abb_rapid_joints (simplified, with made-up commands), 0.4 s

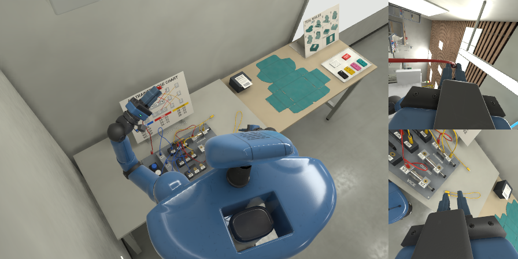R joints 32 -2 142 37 -109 -83, 432 -282 219, 60 30 -74, 79 -37 49, 22. L joints 26 49 133 94 -63 98, 441 174 739, 32 -83 46, -6 46 88, 12. Torso joints 667. Base. Camera -262 286 1586, 49 -20 -85, -32 -95 4
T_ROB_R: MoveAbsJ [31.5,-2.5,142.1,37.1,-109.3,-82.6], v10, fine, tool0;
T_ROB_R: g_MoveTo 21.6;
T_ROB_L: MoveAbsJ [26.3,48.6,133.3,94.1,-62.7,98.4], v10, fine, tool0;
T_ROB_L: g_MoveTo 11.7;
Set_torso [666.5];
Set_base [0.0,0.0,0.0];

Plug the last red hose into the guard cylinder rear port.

T_ROB_R: MoveAbsJ [31.6,-2.5,142.1,37.2,-109.3,-82.7], v10, fine, tool0;
T_ROB_L: MoveAbsJ [3.7,52.2,120.6,93.5,-62.8,89.1], v400, fine, tool0;
T_ROB_L: g_MoveTo 0.3;
Set_base [-0.1,0.0,0.0];
